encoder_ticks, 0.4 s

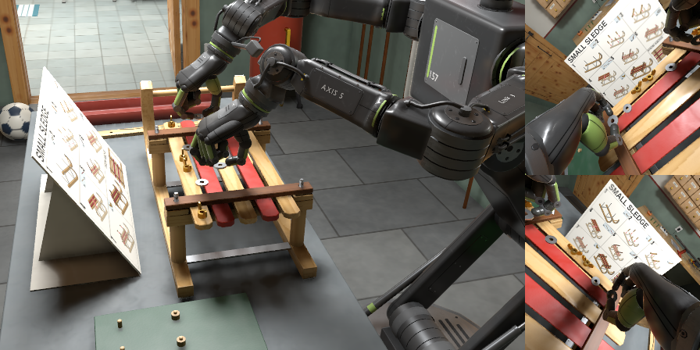R joints 95 32 -91 87 66 -66 49, 608 -107 191, 0 -1 -100, 98 19 0, 9, tips 18 30 107, 18 63 108, 7 44 64, -10 41 57, -22 41 51. L joints 87 32 -80 87 61 -72 47, 606 111 191, 0 -1 -100, -98 18 0, 8, tips 18 -30 107, 18 -62 109, 6 -44 64, -9 -41 57, -21 -42 52. Torso joints 399. Base. Camera 796 1018 703, -25 -83 -49, -96 26 4
3124,2408,1014,3033,2800,1295,2610,9,18,30,107,18,63,108,7,44,64,-10,41,57,-22,41,51,3038,2413,1140,3043,2738,1230,2584,8,18,-30,107,18,-62,109,6,-44,64,-9,-41,57,-21,-42,52,399,0,0,2048

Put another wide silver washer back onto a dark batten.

3146,2544,1007,3278,2803,1276,2652,0,18,36,104,19,56,106,7,45,64,-11,42,56,-21,41,51,3043,2554,1138,3288,2770,1213,2619,0,18,-36,104,19,-54,105,6,-45,63,-10,-43,56,-21,-42,51,396,0,0,2048
